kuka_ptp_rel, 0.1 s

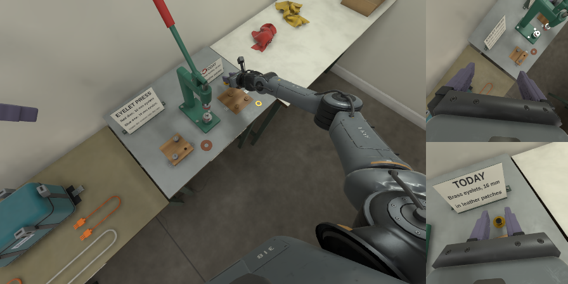R joints 55 45 -78 56 -10 -7 -100, 742 -415 50, 81 8 -59, 9 -100 0, 35. L joints 136 45 -117 91 -70 33 -85, 571 248 470, 29 -31 -90, -72 -69 1, 94. Torso joints 463. Base. Camera 209 -27 750, 32 -18 -93, -48 -88 0

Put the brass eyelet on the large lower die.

R: PTP_REL {A1 -0.28, A2 -1.29, A3 -0.19, A4 -2.26, A5 0.61, A6 0.99, A7 -0.32}
L: PTP_REL {A1 -0.04, A2 0.01, A3 0.05, A4 0.08, A5 0.06, A6 -0.03, A7 0.11}
